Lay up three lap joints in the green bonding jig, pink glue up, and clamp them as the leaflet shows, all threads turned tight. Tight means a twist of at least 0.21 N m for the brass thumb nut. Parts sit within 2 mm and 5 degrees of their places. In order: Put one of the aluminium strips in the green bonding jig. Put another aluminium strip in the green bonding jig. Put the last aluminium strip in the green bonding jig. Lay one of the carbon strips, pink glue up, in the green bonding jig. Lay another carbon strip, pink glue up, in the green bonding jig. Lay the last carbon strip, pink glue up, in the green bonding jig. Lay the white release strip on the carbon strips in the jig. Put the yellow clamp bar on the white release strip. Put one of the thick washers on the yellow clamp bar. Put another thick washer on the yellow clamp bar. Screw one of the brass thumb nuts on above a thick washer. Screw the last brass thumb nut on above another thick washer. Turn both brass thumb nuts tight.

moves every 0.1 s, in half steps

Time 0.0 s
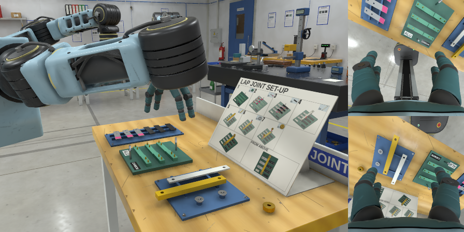C516 R492543432500600500425500567112t519434631i519566631m481566631r481434631e496501356 L443532483500600500575500433112t519566631i519434631m481434631r481566631e375489515

R497498499 L496500499
hold
hold
L498498501
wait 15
B503500495
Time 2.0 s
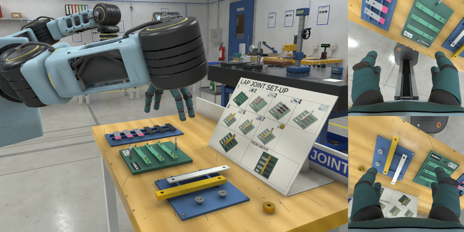C516 R492543432500600500425500567112t519434631i519566631m481566631r481434631e496501356 L444532483500600500575500433112t519566631i519434631m481434631r481566631e375489515

B511498482
B522496464
R503502503 B532494449
B539493438
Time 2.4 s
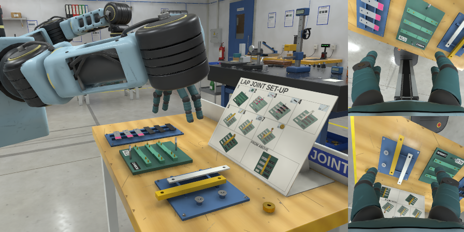C516 R500543426500600500432500573112t519434631i519566631m481566631r481434631e498501351 L456532481500600500568500427112t519566631i519434631m481434631r481566631e392489519

B542492433
B541492434
B537493440
B530495451
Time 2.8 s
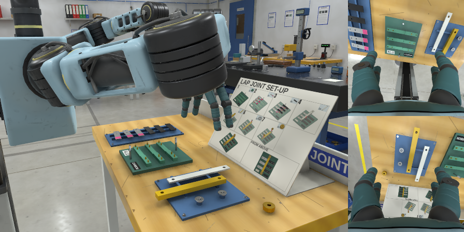C516 R517544412500600500447500585112t519434631i519566631m481566631r481434631e499501339 L485532475500600500553500415112t519566631i519434631m481434631r481566631e427489525

B520497467
B509499485
hold
hold
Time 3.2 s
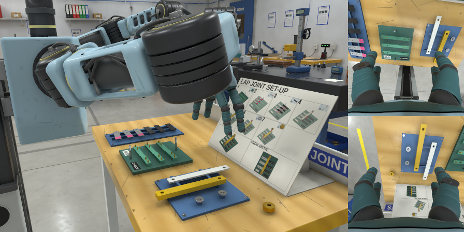C516 R521543407500600500453500588112t519434631i519566631m481566631r481434631e499501334 L493532472500600500548500412112t519566631i519434631m481434631r481566631e439489525

hold
hold
hold
hold
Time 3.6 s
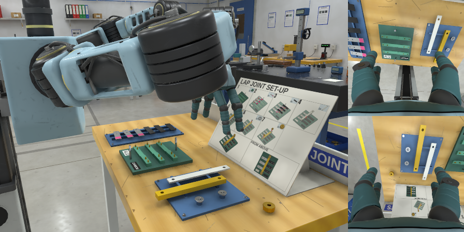C516 R521544407500600500452500588112t519434631i519566631m481566631r481434631e499501335 L493532472500600500548500412112t519566631i519434631m481434631r481566631e439489525

hold
hold
Rt500511500i500490500m500490500r500510500 L487502511500496500500t500489500i500511500m500511500r500489500
R498500501t500512500i500488500m500488500r500512500 L478508522500492500500t500488500i500512500m500512500r500488500
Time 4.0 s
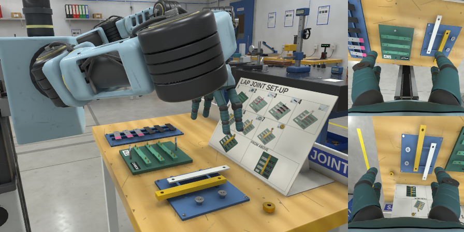C516 R521543407500600500452500588111t519437632i519564631m481564631r481436631e499501335 L492532472500600500548500412111t519563631i519436631m481436631r481564631e438489525

R497502505t500511500i500489500m500489500r500511500 L456518546500484500500t500489500i500511500m500511500r500489500
R497506511t500511499i500490499m500490499r500510499 L436526564500476500500t500489500i500511500m500511500r500489500
R495512518500502500500t500511498i500489499m500489499r500511499 L415532584500464500500t500489498i500511500m500511500r500489500
R495520525500504500500t500511493i500489496m500489496r500511496 L404536595500456500500t500489494i500511496m500511496r500489496
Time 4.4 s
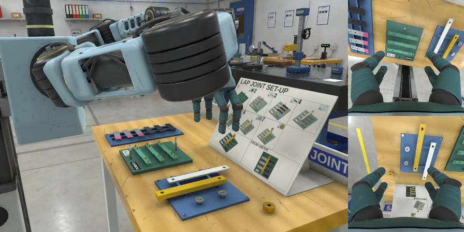C516 R521545409500600500453500588080t519453631i519549631m481549631r481451631e500501336 L483536482501600500560500420080t519547631i519451632m481451632r481549632e428492535

R496530527t500515485i500488488m500488488r500512488 L400538601501448502500t500487486i500510490m500510490r500489490
R496536527499504498500t500515483i500483482m500483482r500517482 L398540602501444502500t500485483i500515483m500515483r500485483
R497540524499504498500t500512486i500486484m500486484r500514484 L398540602501440502500t500487486i500514484m500514484r500486484
R496540520500504500500t500509491i500489488m500489488r500511488 L398540602499438503500t500491490i500512487m500512487r500489487
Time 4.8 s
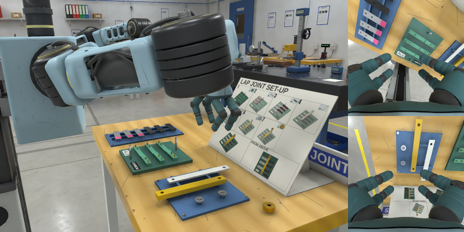C516 R520551413500600500455500589044t519471613i519531616m481531616r481469616e502501339 L466543500501600500582499443046t519529614i519467618m481467618r481532617e405498547

R497542518502506499500t500509496i500491493m500491493r500509493 L398540602499436503500t500493495i500509491m500509491r500491491
R497544516t500503498i500492496m500492496r500508496 L399542599501436502500t500497498i500507495m500507495r500493495
R498544513499504498500t500505499i500497498m500497498r500503498 L401550597501438502500t500497500i500502498m500502498r500497498
R497546511499504498500t500503500i500496499m500496499r500504499 L406562593501440502500t500499500
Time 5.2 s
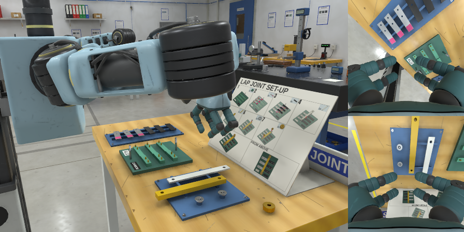C516 R520559416500600500457500590028t519478609i519522609m481522609r481478609e504503342 L448551518501600499598499479031t519523609i519476609m481476609r481524609e378506549

R498546507500504500500t500503499i500496498m500496498r500504498 L416580585501442502500t500496498i500503498m500503498r500497498
R498546507502504499500t500501500i500497500m500497500r500503500 L425598574503444503500t500499500i500502500m500502500r500498500
R497546505502504499500t500503499i500496498m500496498r500504498e506504511 L440616557503448503500r500499500
R499546504t500500501i500500501m500500501r500500501e506504511 L454628542503454501500t500501501
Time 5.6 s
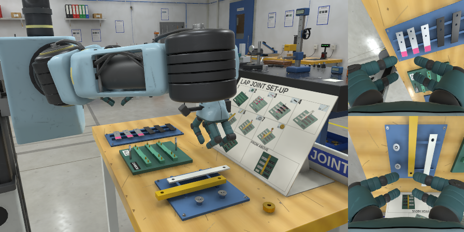C516 R520567418500600500460500592021t519482608i519519608m481519608r481481608e505505343 L435567532501600499599500513027t519521609i519478609m481478609r481522609e359512543

R499546503e506506511 L471632526503466501500t500501500
R498546501i500501501m500501501r500499501e505512509 L484626516502478499500
R498544501500500500500e506514505 L494602506502488499500
R499540498 L496576501e519506509
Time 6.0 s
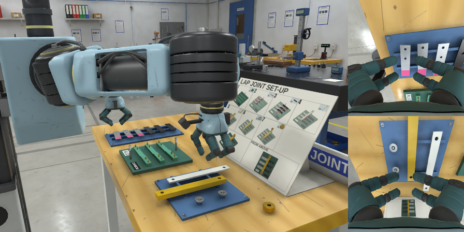C516 R520574419500600500460500592022t519481609i519519609m481519609r481481609e506507345 L432587536500600499596500529028t519522609i519478609m481478609r481522609e358514542

R499530498 L497544499e513506507
R497522497 L497524499
R497508499e502498506
hold
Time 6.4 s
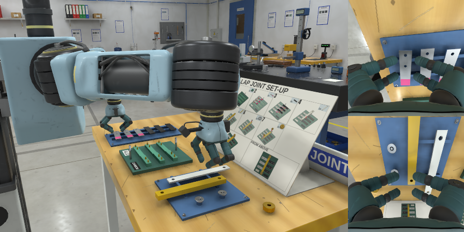C516 R520580419500600500460500592022t519481609i519519609m481519609r481481609e507509345 L432595536500600500595500530028t519522609i519478609m481478609r481522609e360514543

L499500498
R499500498
hold
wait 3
R497498497 L497498499
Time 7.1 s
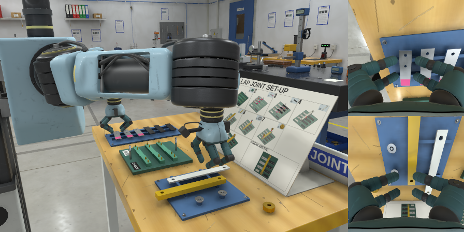C516 R520580419500600500460500592022t519481609i519519609m481519609r481481609e507508345 L432596536500600500595500530028t519522609i519478609m481478609r481522609e360515543

hold
hold
hold
L499504496
L498510494501500502500
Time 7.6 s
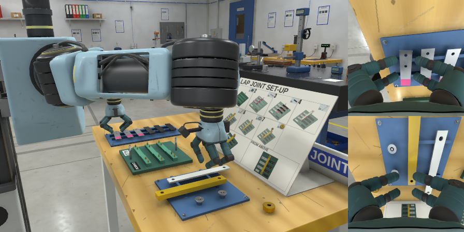C516 R520580418500600500460500592022t519481609i519519609m481519609r481481609e507508345 L431596535500600500595500530028t519522609i519478609m481478609r481522609e360515543

L496514495
L497514497t500494500i500506500m500506500r500494500
L497510499t500496500i500503500m500503500r500497500
L499506498t500498499i500504498m500504498r500496498
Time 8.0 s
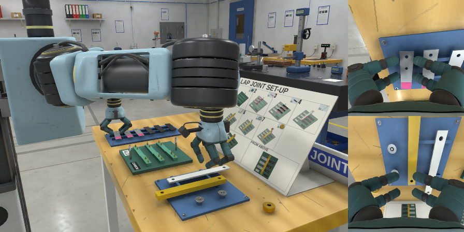C516 R520580418500600500460500592022t519481609i519519609m481519609r481481609e507508345 L431598535500600500595500530021t519518609i519481609m481481609r481519609e361515544

Lt500495500i500505500m500505500r500495500
L499502498
Li500504501m500504501r500496501
Lt500499499i500502499m500502499r500499499
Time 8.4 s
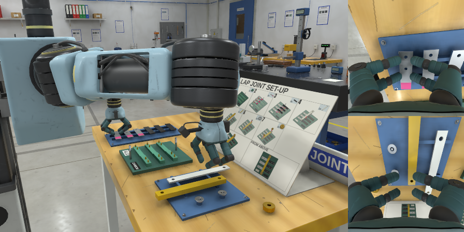C516 R520580418500600500460500592022t519481609i519519609m481519609r481481609e507508345 L431598535500600500595500530014t519515609i519484609m481485609r481515609e361515544

Lt500498498i500504497m500504497r500496497
Lt500496497i500506496m500505496r500495496
Lm500506497r500494497
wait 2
L497486499
L502470493
L519454469500498500500
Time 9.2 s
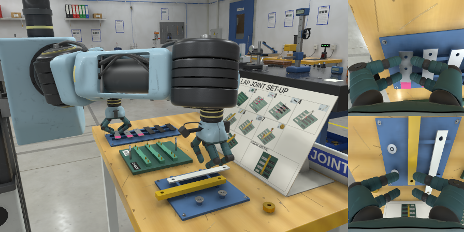C516 R520580418500600500460500592022t519481609i519519609m481519609r481481609e507508345 L431597535500600500595500530014t519515609i519485609m481485609r481515608e360515543

L539452437500496500500
L561464403500494500500e587498535
L576482382500494500500e626494540
L583494371500492500500
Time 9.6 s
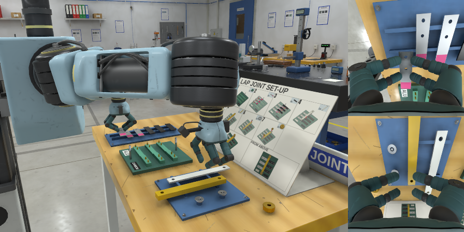C516 R520580418500600500460500592022t519481609i519519609m481519609r481481609e507508345 L441590520500600501594500533014t519515609i519485609m481485609r481515609e373514548

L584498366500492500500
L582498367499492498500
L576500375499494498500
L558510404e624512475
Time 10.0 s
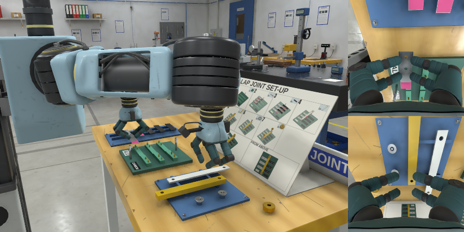C516 R520580418500600500460500592022t519481609i519519609m481519609r481481609e507508345 L454590500499600501593500537014t519515609i519485609m481485609r481515609e403516549

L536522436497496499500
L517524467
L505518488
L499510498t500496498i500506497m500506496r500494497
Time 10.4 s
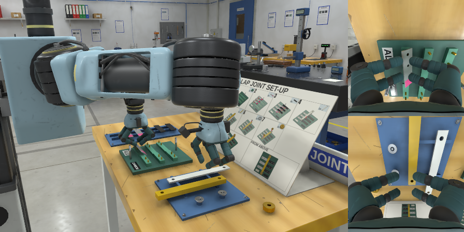C516 R520580418500600500460500592022t519481609i519519609m481519609r481481609e507508345 L460593489499600501592500539007t519512607i519489606m481489607r481511606e414518546

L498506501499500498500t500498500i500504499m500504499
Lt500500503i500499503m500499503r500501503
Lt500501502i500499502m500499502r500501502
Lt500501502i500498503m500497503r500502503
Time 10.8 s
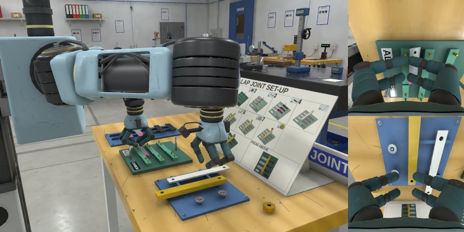C516 R520580418500600500460500592022t519481609i519519609m481519609r481481609e507508345 L460594489500600501592500539005t519511609i519490608m481490608r481510608e414518546

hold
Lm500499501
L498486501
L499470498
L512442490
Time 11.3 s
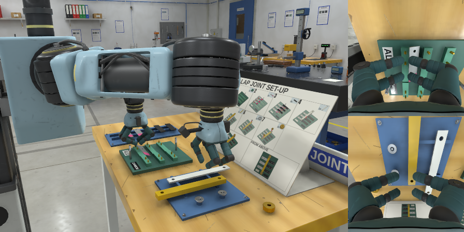C516 R520580418500600500460500592022t519481609i519519609m481519609r481481609e507508345 L460591489500600501592500539006t519512609i519489609m481489609r481511609e413517546

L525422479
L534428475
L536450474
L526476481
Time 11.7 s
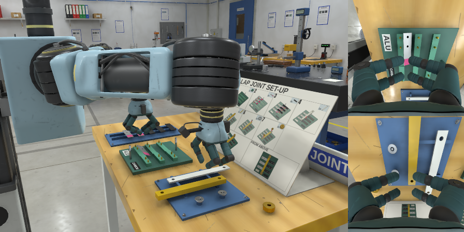C516 R520580418500600500460500592022t519481609i519519609m481519609r481481609e507508345 L466580485500600501592500539006t519512609i519489609m481489609r481511609e418513544

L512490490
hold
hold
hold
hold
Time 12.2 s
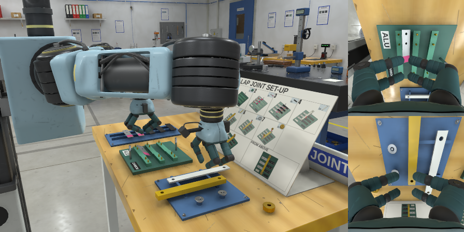C516 R520580418500600500460500592022t519481609i519519609m481519609r481481609e507508345 L467579484500600501592500539006t519512609i519489609m481489609r481511609e420512543

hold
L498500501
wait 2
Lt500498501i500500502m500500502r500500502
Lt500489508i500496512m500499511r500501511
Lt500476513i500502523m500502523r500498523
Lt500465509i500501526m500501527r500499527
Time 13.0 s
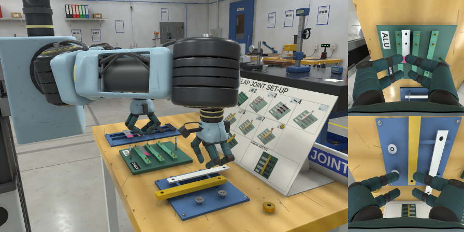C516 R520580418500600500460500592022t519481609i519519609m481519609r481481609e507508345 L467579484500600501592500539000t519501618i519487621m481488620r481512620e420512543

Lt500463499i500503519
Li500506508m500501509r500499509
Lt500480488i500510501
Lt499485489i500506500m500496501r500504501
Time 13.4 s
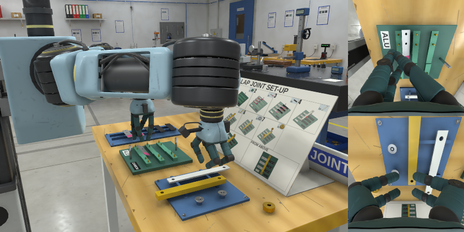C516 R520580418500600500460500592022t519481609i519519609m481519609r481481609e507508345 L467579484500600501592500539000t519481629i519470641m481489639r481511639e420512543

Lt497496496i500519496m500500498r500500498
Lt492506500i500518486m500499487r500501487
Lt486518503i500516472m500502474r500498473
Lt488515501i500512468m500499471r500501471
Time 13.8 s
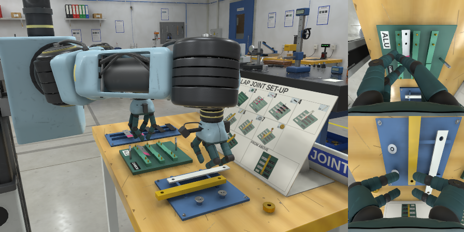C516 R520580418500600500460500592022t519481609i519519609m481519609r481481609e507508345 L467579484500600501592500539000t514485630i519476637m481489634r481511634e420512543

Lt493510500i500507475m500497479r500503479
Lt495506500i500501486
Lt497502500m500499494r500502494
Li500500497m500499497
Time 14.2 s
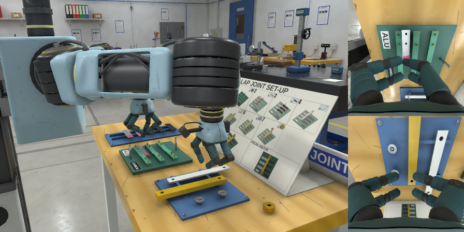C516 R520580418500600500460500592022t519481609i519519609m481519609r481481609e507508345 L467579484500600501592500539000t502500631i519486608m481488608r481512608e420512543

L498504501500504500500t499499500m500499497r500500497
L497514503500514500500
L495530506500526500500t499500500m500500499
L496552508500538500500t499501501
